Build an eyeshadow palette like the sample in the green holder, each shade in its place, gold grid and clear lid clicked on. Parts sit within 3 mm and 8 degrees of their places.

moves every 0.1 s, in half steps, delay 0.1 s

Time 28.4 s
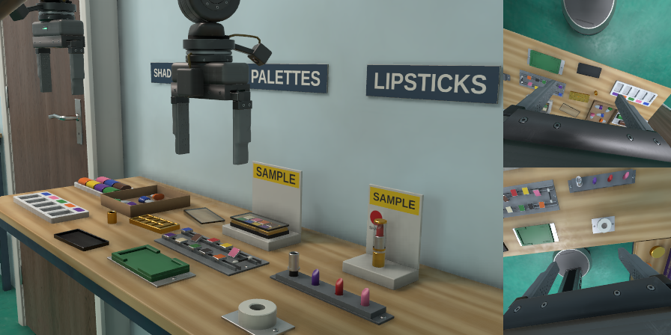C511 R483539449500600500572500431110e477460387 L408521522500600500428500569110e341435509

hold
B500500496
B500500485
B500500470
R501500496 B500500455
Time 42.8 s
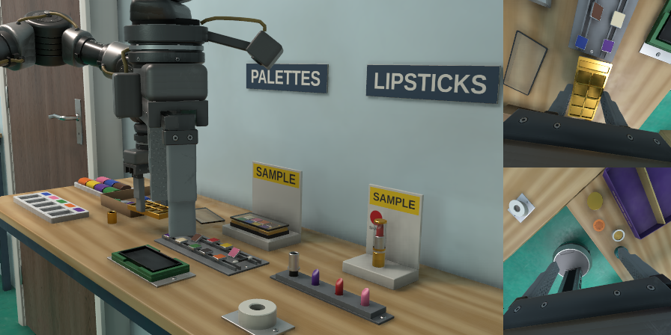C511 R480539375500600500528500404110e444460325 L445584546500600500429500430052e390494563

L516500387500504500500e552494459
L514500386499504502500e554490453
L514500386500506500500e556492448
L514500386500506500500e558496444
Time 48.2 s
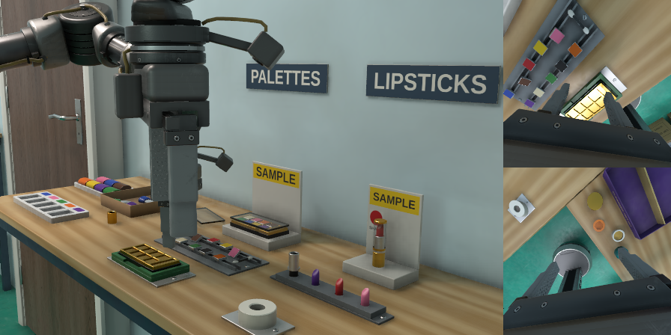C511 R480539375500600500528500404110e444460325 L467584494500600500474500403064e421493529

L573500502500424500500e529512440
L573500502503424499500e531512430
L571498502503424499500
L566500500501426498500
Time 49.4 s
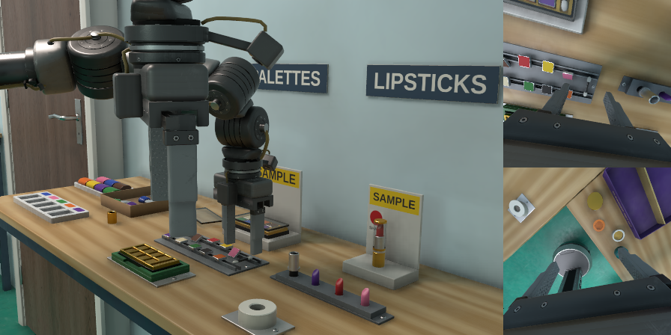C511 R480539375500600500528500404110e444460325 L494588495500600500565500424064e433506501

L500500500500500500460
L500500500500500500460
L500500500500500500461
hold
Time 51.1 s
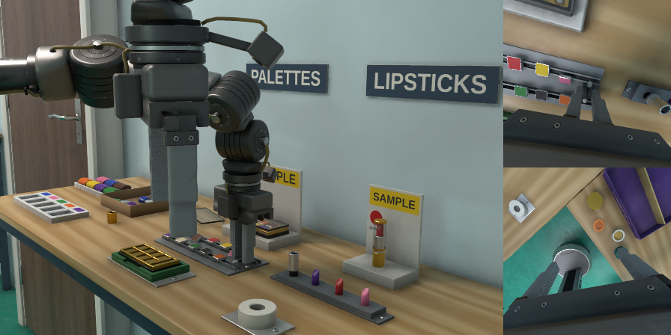C511 R480539375500600500528500404110e444460325 L494594495500600500565500424017e434510501

hold
hold
hold
L500490500
L498472499
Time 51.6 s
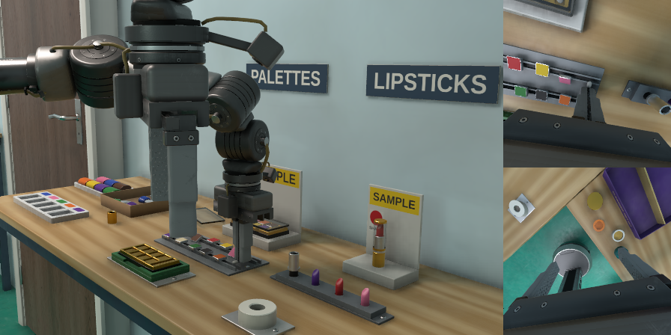C511 R480539375500600500528500404110e444460325 L494594495500600500565500424003e434510501

L480460495
L450458487e478444571
L421466477e467434590
L400482471499502502500e462442586
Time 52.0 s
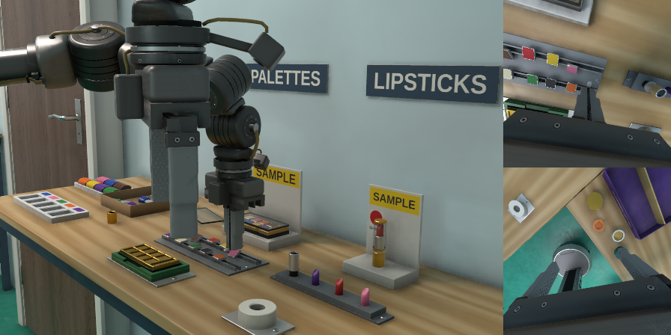C511 R480539375500600500528500404110e444460325 L488587493501600501565500424003e432504508

L390494468e465464577
L389500466e469482565
L405506469
L429518479
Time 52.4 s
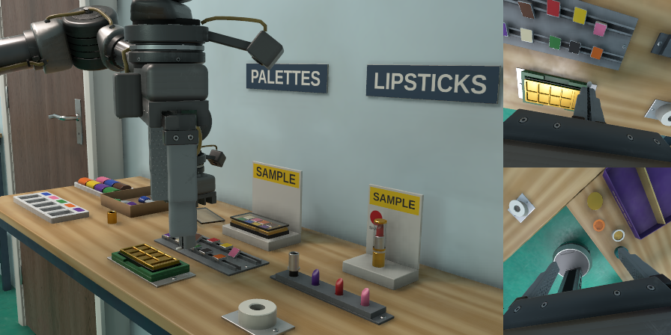C511 R480539375500600500528500404110e444460325 L468585487501600500565500424003e425495523

L458520487499500502500
L480512495
L494504498
hold
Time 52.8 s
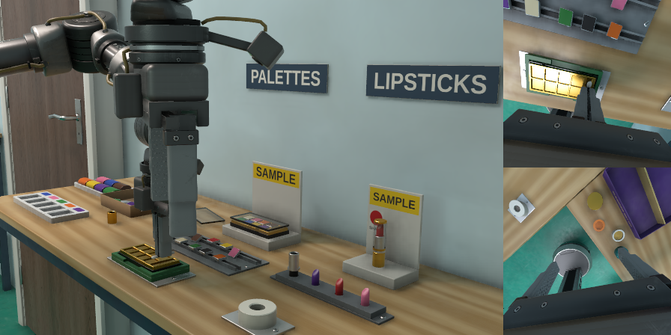C511 R480539375500600500528500404110e444460325 L460588485500600500565500424003e423497527

hold
L500506500
L500512500
L500514500
L498510499
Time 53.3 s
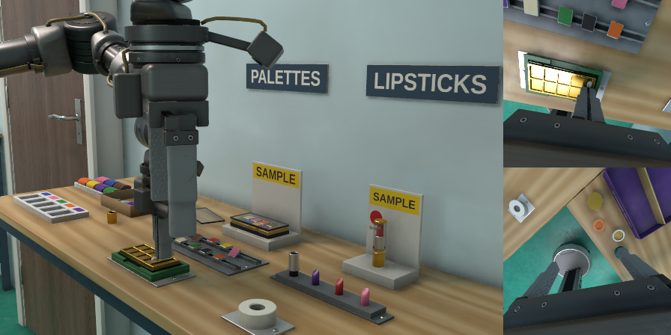C511 R480539375500600500528500404110e444460325 L460589485500600500565500424003e423498527

L498506499
hold
hold
hold
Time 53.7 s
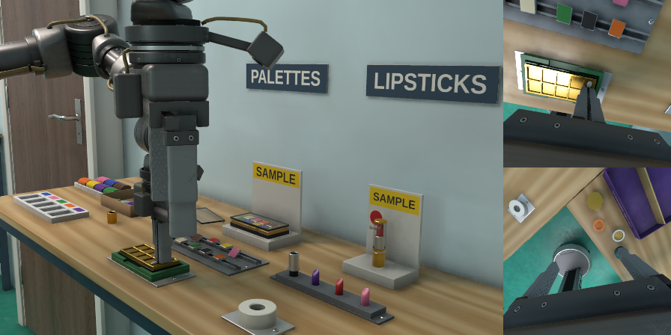C511 R480539375500600500528500404110e444460325 L460591485500600500565500424003e423499527

L500500500500500500527
hold
hold
hold
hold
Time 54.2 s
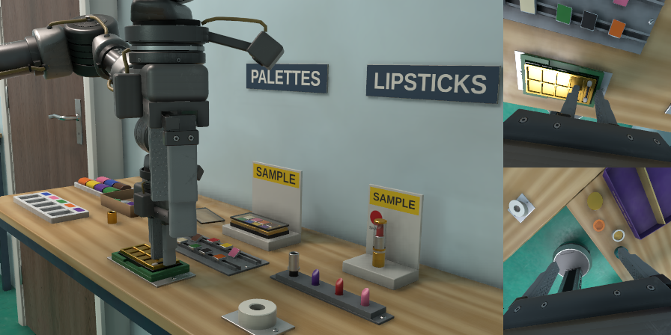C511 R480539375500600500528500404110e444460325 L460591485500600500565500424030e423499527

hold
L499492502
L499476504
L498466525
L495468556500496500500
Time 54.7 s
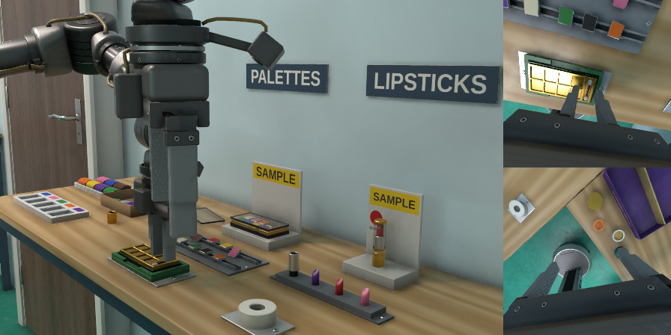C511 R480539375500600500528500404110e444460325 L460588485500600500565500424030e423497528

L493480587
L492492603500496500500
L491498611500496500500e452492566
L491500611500496500500e451494561
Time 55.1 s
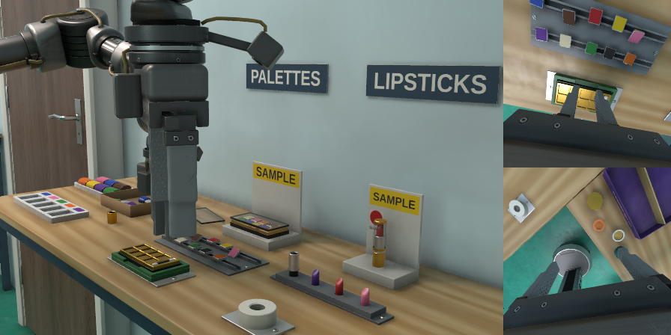C511 R480539375500600500528500404110e444460325 L459584502500600500567500425030e416495538

L492500609500496500500e453498556
L492500607500496500500e455500550
L492506595500496500500
L494520566
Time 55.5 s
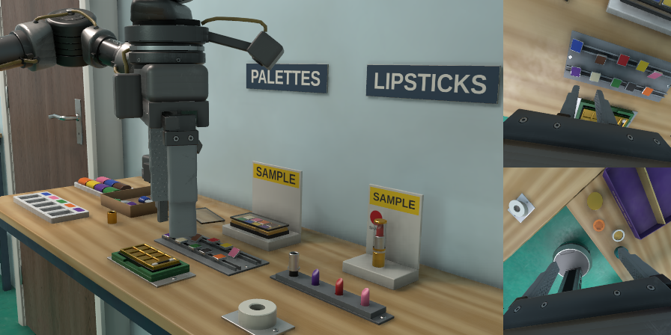C511 R480539375500600500528500404110e444460325 L457584524500600500569500427030e407494549

L496526535
L500516513
L501504503
hold
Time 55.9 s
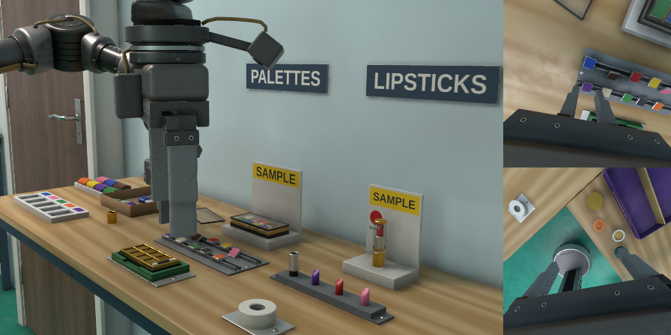C511 R480539375500600500528500404110e444460325 L457588530500600500569500428030e404497553

hold
L498514499
L500526500500498500500
L500530500
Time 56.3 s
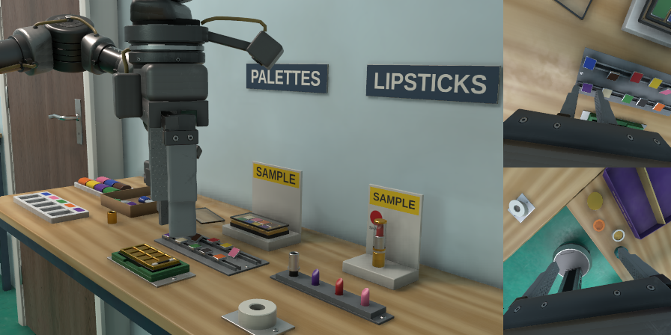C511 R480539375500600500528500404110e444460325 L456590530500600500569500428030e404497553

L500522500
L498512499
hold
hold
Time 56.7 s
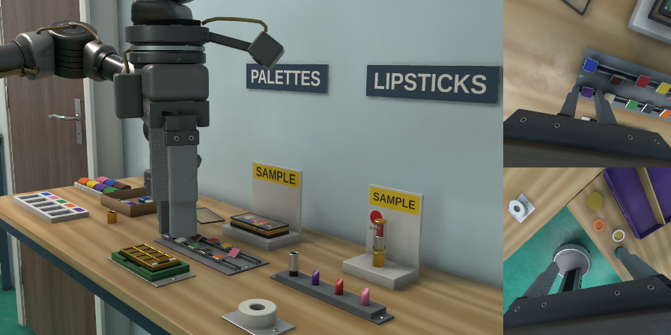C511 R480539375500600500528500404110e444460325 L456594530500600500570500428030e405500553

L500500500500500500487
hold
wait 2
L501496498
L501484498
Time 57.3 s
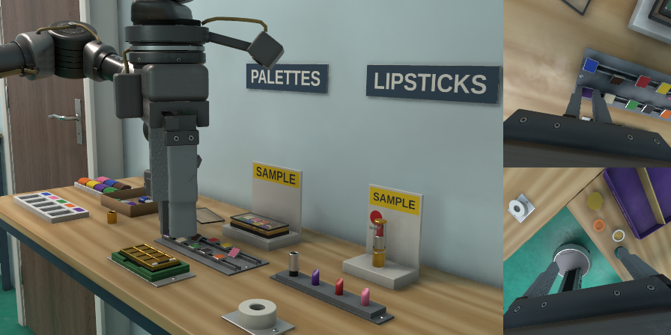C511 R480539375500600500528500404110e444460325 L456594530500600500570500428019e405500553

L500468494500500500497
L498460470500502500500
L496460439500504500500
L497474412500506500500
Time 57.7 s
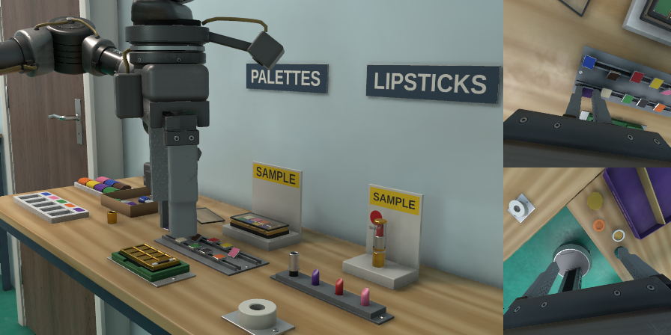C511 R480539375500600500528500404110e444460325 L456589528500600500570500428019e405497552

L495488399
L494500394500504500500e540492452
L495502392500504500500
L494500394500504500500
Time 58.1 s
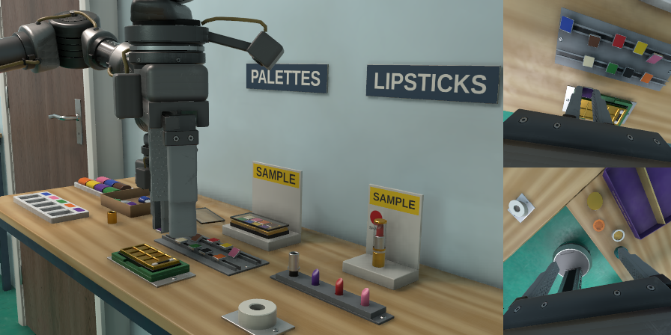C511 R480539375500600500528500404110e444460325 L456585510500600500567500426019e411495545

L495500399499504502500
L496508420499504502500
L498516444
L499514472
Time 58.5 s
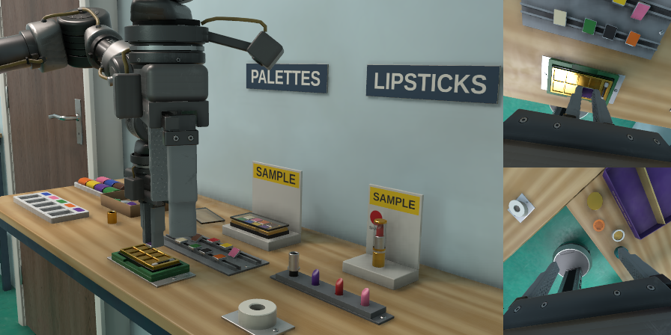C511 R480539375500600500528500404110e444460325 L455586490499600500565501424019e419495534

hold
hold
hold
hold
